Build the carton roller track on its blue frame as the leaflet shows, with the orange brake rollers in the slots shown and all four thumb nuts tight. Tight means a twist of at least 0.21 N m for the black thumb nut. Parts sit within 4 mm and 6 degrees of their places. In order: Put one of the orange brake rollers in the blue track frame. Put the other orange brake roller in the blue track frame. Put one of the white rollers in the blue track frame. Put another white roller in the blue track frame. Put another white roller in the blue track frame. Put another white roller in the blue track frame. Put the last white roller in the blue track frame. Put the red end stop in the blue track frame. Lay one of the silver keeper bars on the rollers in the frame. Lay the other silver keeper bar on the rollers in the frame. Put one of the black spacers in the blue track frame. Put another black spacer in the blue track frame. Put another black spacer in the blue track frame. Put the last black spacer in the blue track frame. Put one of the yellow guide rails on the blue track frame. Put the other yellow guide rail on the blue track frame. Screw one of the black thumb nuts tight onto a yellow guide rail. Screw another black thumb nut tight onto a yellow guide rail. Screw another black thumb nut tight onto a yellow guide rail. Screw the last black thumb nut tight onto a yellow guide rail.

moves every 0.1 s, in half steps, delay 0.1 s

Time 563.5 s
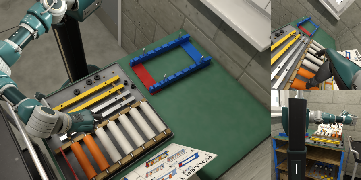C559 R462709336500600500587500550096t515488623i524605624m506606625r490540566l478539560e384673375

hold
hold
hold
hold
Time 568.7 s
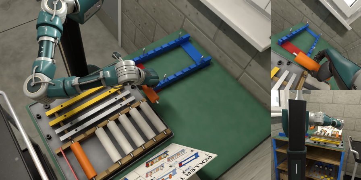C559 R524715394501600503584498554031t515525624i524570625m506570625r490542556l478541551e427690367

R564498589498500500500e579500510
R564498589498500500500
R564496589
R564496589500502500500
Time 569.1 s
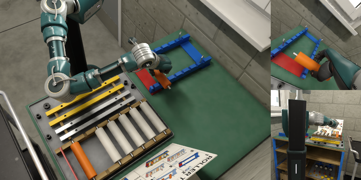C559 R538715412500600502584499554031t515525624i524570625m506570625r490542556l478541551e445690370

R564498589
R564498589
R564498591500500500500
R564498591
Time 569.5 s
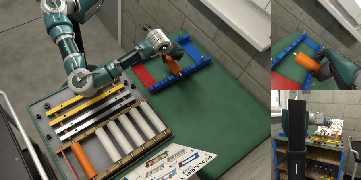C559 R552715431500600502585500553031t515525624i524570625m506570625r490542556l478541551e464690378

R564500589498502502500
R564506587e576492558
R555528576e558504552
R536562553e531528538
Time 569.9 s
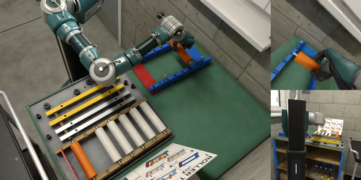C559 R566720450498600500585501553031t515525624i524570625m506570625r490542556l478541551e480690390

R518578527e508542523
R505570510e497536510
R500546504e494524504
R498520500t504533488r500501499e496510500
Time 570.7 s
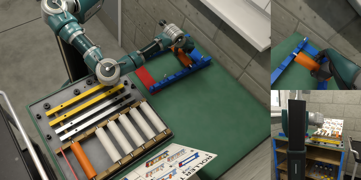C559 R568733452499600501585501553031t516524624i524570625m506570625r490543556l478541551e480697393

R494514506t502523493i498487497m500489496
R493524508t502520494i499489497m500490497
R496526506t501518495
R500520504t501510498i499494499m500495499
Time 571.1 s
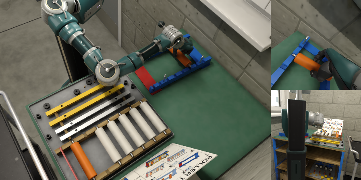C559 R567737452499600501585501553031t516524624i524570625m506570625r490543556l478541551e480699393

R500508502t500501500i499500500m500499500
Rt501500500i500501500m500501500
Rt500499500i500502500m500502500
Ri500502500m500502499
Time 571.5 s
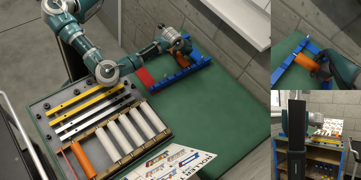C559 R567738452499600501585501553035t516522625i523572625m506572626r490543556l478541551e479700393

R500500502498498500500t500498499i500503500m500503499
Rt500495500i500504500m500504500r500499502l500499502
R500500504500500500500t500496500i500502500m500503500r500498506l501498505
Rt500498500r500499505l500499504
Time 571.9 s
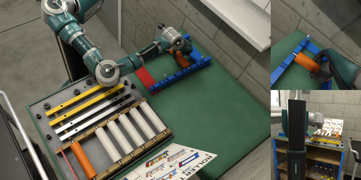C559 R567738452499600500585501553043t516518624i523575625m506575625r490542558l478540553e480700393

Rr500499503
Rr500498504l500500502
R498500502t499500500
hold
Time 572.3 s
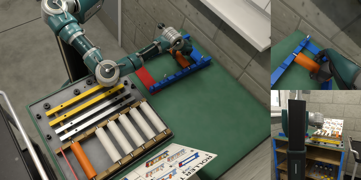C559 R567738452499600500585501553043t515518624i523575625m506576625r490539564l478540557e479700393

R498500502r500500502l500500502
hold
hold
R500474502r500501501l501500501
R498446502
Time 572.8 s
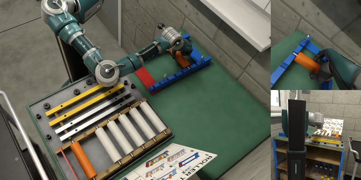C559 R567737452499600500585501553043t515518624i523575625m506576625r490540565l478540558e480699393

R492420495
R481410481l500499501
R461430455
R443460432498498502500e444480446
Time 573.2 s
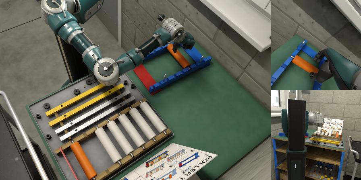C559 R563720447499600500585500553043t515518624i523575625m506576625r490540566l479539559e477692388

R434484417e430490443
R434494415e422500446
R432502417500500502500e419502452
R432500419498500504500
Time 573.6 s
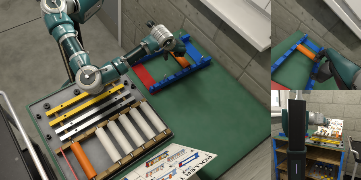C559 R547719427498600500584502554043t515518624i523575625m506576625r490540566l478539560e461691376

R432500417
R434500417
R432500415500498502500
R432500417498498504500
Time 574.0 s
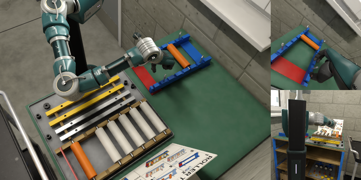C559 R534719411497600499584503554043t515518624i523575625m506576625r490540566l478539560e442691370

R434498417
R434498419
R432498417e417482490
R432500417500498504500
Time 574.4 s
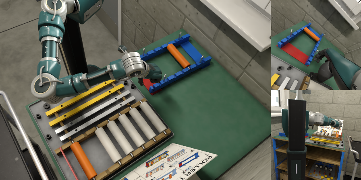C559 R517719390496600498584504554043t515518624i523575625m506576625r490540566l478539560e424688367

R434500415
R434500417498500502500
R434498417498500502500
R432498417
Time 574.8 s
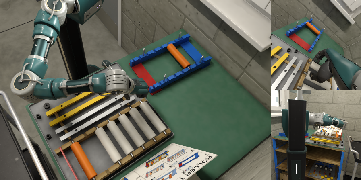C559 R505719374495600498584506555043t515518624i523575625m506576625r490540566l478539560e409685367

R434498417498498502500
R434500417
R434500417498500502500
R432498415498500504500e471484506
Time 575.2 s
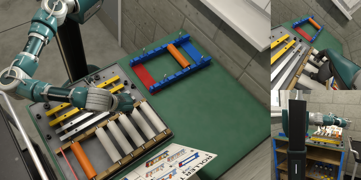C559 R490719356494600497583507555043t515518624i523575625m506576625r490540566l478539560e400682369

R432498417e478482504
R434498417
R434500417
R432498417498498502500
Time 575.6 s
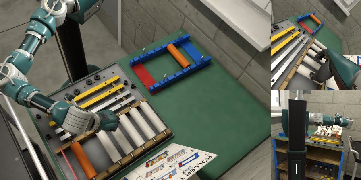C559 R476719337493600497583508555043t515518624i523575625m506576625r490540566l478539560e396680370

R432500417498498504500
R436506419
R445532430
R458556445498500502500
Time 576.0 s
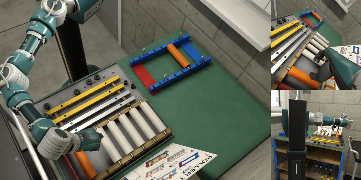C559 R461723319492600496582509556043t515518624i523575625m506576625r490540566l478539560e399680369

R476562470
R491552491
R498530502
hold
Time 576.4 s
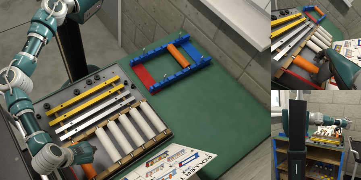C559 R458733316491599496582510556043t515518624i523575625m506576625r490540566l478539560e400683369

hold
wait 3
R502496504
hold
hold
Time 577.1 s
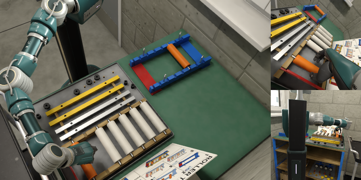C559 R459732316491599495582510556043t515518624i523575625m506576625r490540566l478539560e400683369

hold
R500518506
R500536506
R498542506
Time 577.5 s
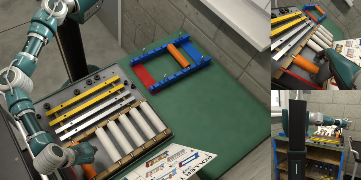C559 R459737316491599496582510556043t515518624i523575625m506576625r490540566l478539560e400684369

R500536504t500502500i501497500m500498500
R500522504t500508500i501495500m500492500
R500508502t500510500i500495500m500490500
Rt500504500i500495500m500496500
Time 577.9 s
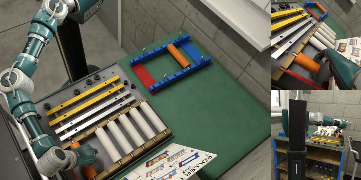C559 R459742316491599496582510556034t515522624i524571626m506571625r490540566l478539560e400686369

Rt500501500i500499500m501500500
Rt501513497i499493499m500494498r500500498l501501499
Rt503527492i498487497m499488496r500500497l501500497
R498496504t504535487i498482494m499483493
R500474504r500500497l501500497
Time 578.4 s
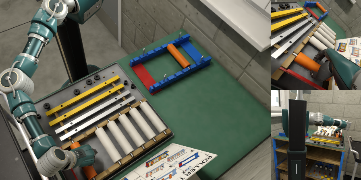C559 R458741316491599496582510556031t515524624i524569625m506570625r490540563l479539557e400686369

R500444504t504535487i498481494m499482493r500500497l501500497
R500412506498500500500e498470496
R501394510r500500497l500500498
R514398529
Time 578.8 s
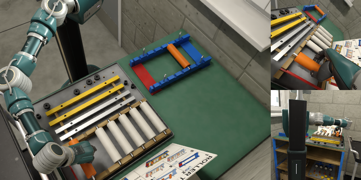C559 R459726317491599495582511556031t515524624i524569625m505569625r491540560l479539554e399681369

R530418552t503534488i498482495m500484494r500501497l500500498
R545452575502500500500
R556480590502502498500t503533488i498483495l500501498
R559496597t503532489i498484495m500485494r499501498
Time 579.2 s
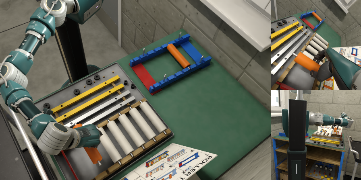C559 R468715330491599495583510556031t515523624i524569625m506569625r491541558l479539552e395678370

R561498597502500496500t503531490i498485496
R561498597502500496500t503530490m499485495r499501499l500501499
R561498597t503529490m499486495r500502499
R561498597502502498500i498486496l500501500
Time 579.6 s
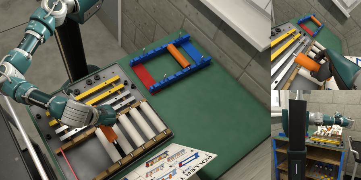C559 R483715353492600496583508555031t515523624i524569626m506569625r490542556l478541551e395679370

R561498597502502496500t503528491l500501500e516506495
R561498597e523506494
R559496597t503529491i498485496e531512492
R559498597502500498500e541514491
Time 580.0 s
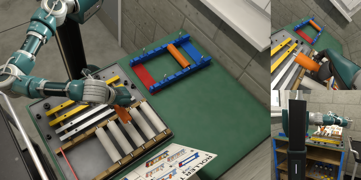C559 R495715370494600497583507555031t515523624i524569625m506569625r490543556l478542551e401681369

R561498595502502496500
R561498595
R559498597
R559498597502500496500
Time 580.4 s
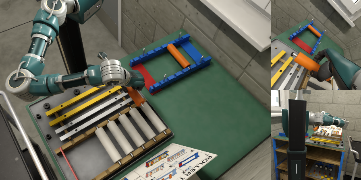C559 R510715392495600498584505554031t515523624i524569625m506569625r490543556l478542551e413685367

R559496595
R559496595
R561498595500502498500e584508506
R561498597502502496500t503528491i498486496e583504510
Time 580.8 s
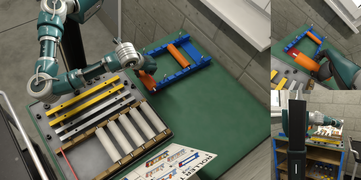C559 R523715412497600499584503553031t515523624i524569625m506569625r490543556l478542551e431688367

R559498595
R557502594502502496500
R556514590
R543546569
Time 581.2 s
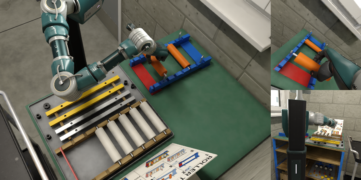C559 R536717431499600500585501553031t515523624i524569625m506569625r490543556l478542551e449690372

R527574544t503529491
R511576519
R502558506
R498532502
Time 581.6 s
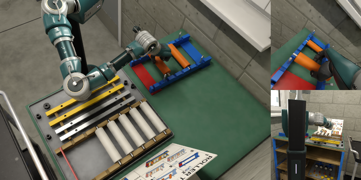C559 R538731435499600500585501553031t515523624i524569625m506569625r490543556l478542551e452698375

hold
hold
hold
R500510502t503523493i499488497m499488496
R498524502498502498500t502519495i499490498m499490497
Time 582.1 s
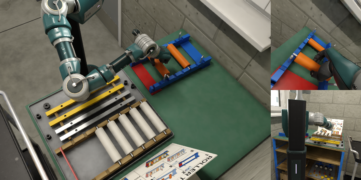C559 R538733435499600500585500553031t515523624i524569625m506569625r490543556l478542551e452699375

R498528502t502517496i499492498m500492497
R500524502t501512498i499494499m500494498
R500514502t500504499i500498499m500498499
R500502504500502500500t500500499i500501500m500501500
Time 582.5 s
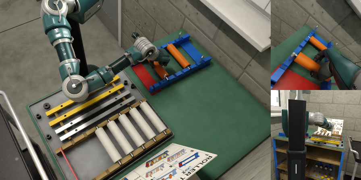C559 R538739434500600500585500552033t515522625i524569626m506570625r490543556l478542551e450702376

Rt500499500
R500498504500498500500t500499500i500502500m500502500
Rt500498500i500503500m500502500
Rt500495500i500505500m500505500r500499501l500499501
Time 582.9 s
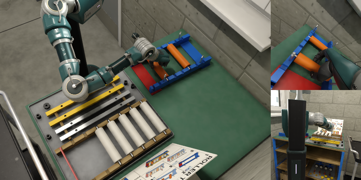C559 R538738435500600500585500552036t515520625i524571626m506571625r490543556l478542551e451702376

Rt500496500r500499502
Rt500499500r500498506l501498505
Rr500499504l501499503
Rr500499507l501499503
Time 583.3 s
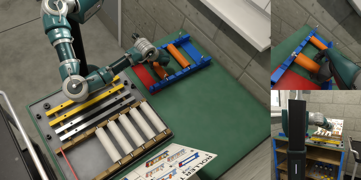C559 R538738435500600500585500552044t515517624i524576626m506576625r490541560l478540554e451702376

R498500502r500499505l500499504
hold
R498500502l500500503
Rr500500501
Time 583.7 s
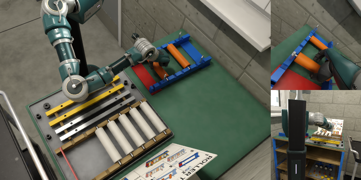C559 R538738435500600500585500552043t515518624i524576626m506576625r490540566l478539559e450702375

hold
hold
R500474502
R500446500
R499418492
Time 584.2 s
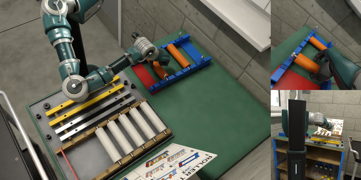C559 R538731434500600500585500552043t515518624i524576626m506576625r490540566l478539559e451699375

R496410476e499450484
R492428443498500502500
R490460413498498504500
R489484397498496506500
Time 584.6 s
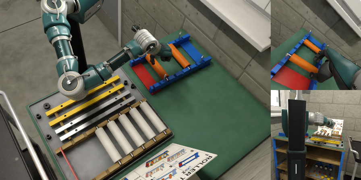C559 R536719423499600499585501553043t515518624i524576626m506576625r490540566l478539559e448691371

R490494393
R490498393498498504500
R488500395498498504500
R490498395498498504500
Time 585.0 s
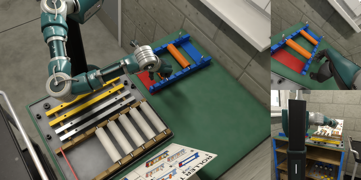C559 R533718396496600498584505554043t515518624i524576626m506576625r490540566l478539559e440689369

R490500393496498506500
R490500393496498506500e492484495
R490506395498498504500
R491530409498498502500
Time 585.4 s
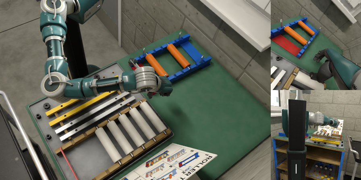C559 R531719376492600496583508555043t515518624i524576626m506576625r490540566l478539559e437687368

R493556431498498502500
R497562462
R499552488
R498530500
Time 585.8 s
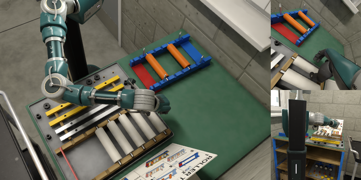C559 R530732366491600496582509556043t515518624i524576626m506576625r490540566l478539559e437691369

R498510502498500500500
hold
R500498504
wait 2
R500498504
R500496504
hold
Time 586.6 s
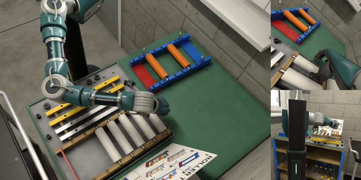C559 R530732366491600495582510556043t515518624i524576626m506576625r490540566l478539559e437691369

hold
hold
R502520504
R504540504498500502500
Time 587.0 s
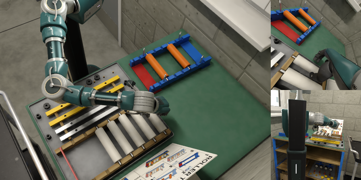C559 R530733366492600495582510556043t515518624i524576626m506576625r490540566l478539559e437692369

R502546502
R502538502t500503500i500496500m500497500
R500524504t500509500i500494500m500491500
Rt500510500i500494500m500495500
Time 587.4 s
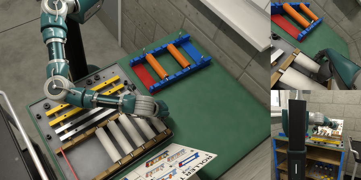C559 R531742366491599494582511556035t515521625i524571626m506571626r490540566l478539559e438695370

R500500502t500501500i500494500m500495500
Rt501506499i499496499m500496499
Rt502520494i498490497m499490496r500500498l501500498
Rt503534489i498485496m499485494r500500497
Rt504537486i498483495m499484493l501501497
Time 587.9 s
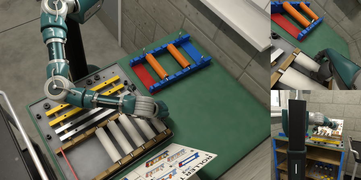C559 R531742366491599494582511556031t515523624i524569625m506569625r490540564l479539557e438695370

Rm500483494r500500497
R498484502i498482495r500500497l500500498
R498460504r500500497l500500498e500480494
R500430504t503534487m499482493r500500497l500500498e503468492
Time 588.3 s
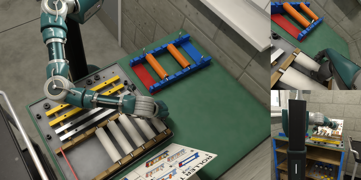C559 R531737366491599494582511556031t515524624i524570626m507570626r490540561l479540555e437694369

R500404504t503532488i498483495m499483493r500500497l500501498e509460493
R505398516t503531489l500501498
R517406541t503529490i498484495m499484494r500501498l500501498
R531434568500502504500t503528491i498485496m499485494r500501498l500501498
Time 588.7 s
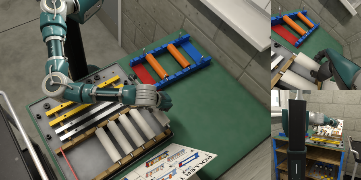C559 R532719369491599494582511556031t515524624i524569626m507570626r490540558l478541552e440686368

R542466587498502506500
R547490600t503527491i498486496r499501499
R549498602496500504500
R547498602496502504500r499501499e563494523
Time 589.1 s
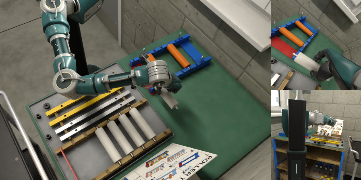C559 R543715391487599492582515555031t515523624i524569625m507569625r490541557l478542551e451685371

R547498604498502504500t503529491r500502499e560490524
R549498602498502504500
R549498602498500504500t503530490i498485496
R549498602498500504500
